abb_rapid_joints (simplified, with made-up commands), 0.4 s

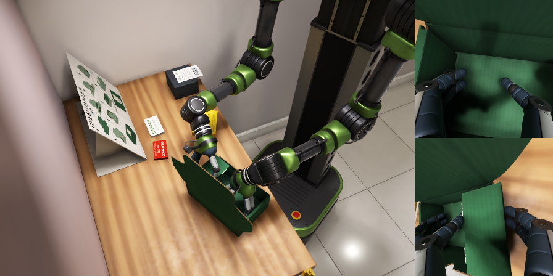R joints 3 0 98 63 -74 81, 562 -104 76, 44 32 -84, -6 -92 -39, 72, tips 0 -44 145, 12 44 147, -12 46 146. L joints -17 5 90 32 -65 91, 575 38 22, 44 5 -90, -1 -100 -6, 60, tips 0 39 145, 12 -38 147, -12 -38 146. Torso joints 658. Base. Camera 1060 364 1158, -46 -41 -79, -66 75 -1
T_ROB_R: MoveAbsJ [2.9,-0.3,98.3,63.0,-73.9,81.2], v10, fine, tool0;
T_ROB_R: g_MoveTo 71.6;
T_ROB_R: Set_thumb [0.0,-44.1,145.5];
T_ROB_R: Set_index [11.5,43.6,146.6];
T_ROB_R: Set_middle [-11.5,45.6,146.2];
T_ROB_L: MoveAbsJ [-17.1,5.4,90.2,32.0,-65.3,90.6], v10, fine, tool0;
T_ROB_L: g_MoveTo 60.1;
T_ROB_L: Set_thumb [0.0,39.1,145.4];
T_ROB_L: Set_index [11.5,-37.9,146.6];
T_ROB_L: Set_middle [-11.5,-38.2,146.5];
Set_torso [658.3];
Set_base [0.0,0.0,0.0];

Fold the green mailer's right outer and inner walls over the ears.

T_ROB_R: MoveAbsJ [-4.2,-3.4,100.9,48.8,-64.2,79.5], v150, fine, tool0;
T_ROB_R: g_MoveTo 48.0;
T_ROB_R: Set_thumb [0.0,-31.1,144.2];
T_ROB_R: Set_index [11.5,32.5,145.6];
T_ROB_R: Set_middle [-11.5,32.9,146.1];
T_ROB_L: MoveAbsJ [-16.7,5.3,88.2,33.0,-64.2,89.7], v30, fine, tool0;
T_ROB_L: g_MoveTo 62.5;
T_ROB_L: Set_thumb [0.0,41.9,145.6];
T_ROB_L: Set_index [11.5,-38.3,146.6];
T_ROB_L: Set_middle [-11.5,-37.5,148.2];
Set_torso [657.2];
Set_base [-0.1,0.0,0.0];
